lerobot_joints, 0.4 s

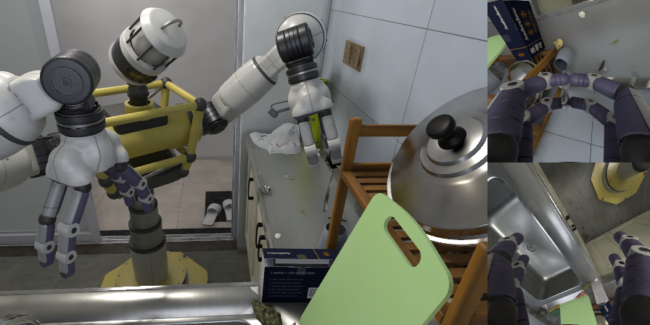R joints 118 42 -77 98 -66 115 128, 614 -308 192, 0 0 -100, -45 90 0, 202, tips 29 -117 235, 29 116 235, -29 116 235, -29 -116 235. L joints 149 30 -119 93 114 -80 9, 766 256 247, 42 6 -91, -66 70 -26, 0, tips 29 13 210, 29 -10 210, -29 -13 211, -29 13 211. Torso joints 327. Camera 1271 -437 678, -69 55 -46, 61 79 3
{"right_j1.pos": 117.7, "right_j2.pos": 42.0, "right_j3.pos": -76.7, "right_j4.pos": 98.5, "right_j5.pos": -65.9, "right_j6.pos": 115.3, "right_j7.pos": 127.7, "right_grip.pos": 100, "right_thumb_x.pos": 29.5, "right_thumb_y.pos": -116.6, "right_thumb_z.pos": 234.6, "right_index_x.pos": 29.5, "right_index_y.pos": 116.4, "right_index_z.pos": 234.7, "right_middle_x.pos": -29.5, "right_middle_y.pos": 116.4, "right_middle_z.pos": 234.7, "right_ring_x.pos": -29.5, "right_ring_y.pos": -116.4, "right_ring_z.pos": 234.7, "left_j1.pos": 148.9, "left_j2.pos": 30.4, "left_j3.pos": -119.4, "left_j4.pos": 93.4, "left_j5.pos": 113.7, "left_j6.pos": -79.8, "left_j7.pos": 8.9, "left_grip.pos": 0, "left_thumb_x.pos": 29.5, "left_thumb_y.pos": 12.5, "left_thumb_z.pos": 209.7, "left_index_x.pos": 29.5, "left_index_y.pos": -10.1, "left_index_z.pos": 209.8, "left_middle_x.pos": -29.5, "left_middle_y.pos": -12.9, "left_middle_z.pos": 210.8, "left_ring_x.pos": -29.5, "left_ring_y.pos": 13.4, "left_ring_z.pos": 210.9, "t1.pos": 327.0}

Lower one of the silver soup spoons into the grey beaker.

{"right_j1.pos": 117.8, "right_j2.pos": 42.0, "right_j3.pos": -76.6, "right_j4.pos": 98.6, "right_j5.pos": -65.8, "right_j6.pos": 115.3, "right_j7.pos": 127.7, "right_grip.pos": 100, "right_thumb_x.pos": 29.5, "right_thumb_y.pos": -116.6, "right_thumb_z.pos": 234.7, "right_index_x.pos": 29.5, "right_index_y.pos": 116.3, "right_index_z.pos": 234.7, "right_middle_x.pos": -29.5, "right_middle_y.pos": 116.3, "right_middle_z.pos": 234.7, "right_ring_x.pos": -29.5, "right_ring_y.pos": -116.3, "right_ring_z.pos": 234.7, "left_j1.pos": 147.7, "left_j2.pos": 24.9, "left_j3.pos": -119.9, "left_j4.pos": 92.2, "left_j5.pos": 106.9, "left_j6.pos": -82.1, "left_j7.pos": 25.3, "left_grip.pos": 0, "left_thumb_x.pos": 29.5, "left_thumb_y.pos": 11.3, "left_thumb_z.pos": 209.2, "left_index_x.pos": 29.5, "left_index_y.pos": -8.1, "left_index_z.pos": 209.0, "left_middle_x.pos": -29.5, "left_middle_y.pos": -9.4, "left_middle_z.pos": 209.1, "left_ring_x.pos": -29.5, "left_ring_y.pos": 10.3, "left_ring_z.pos": 208.7, "t1.pos": 326.6}
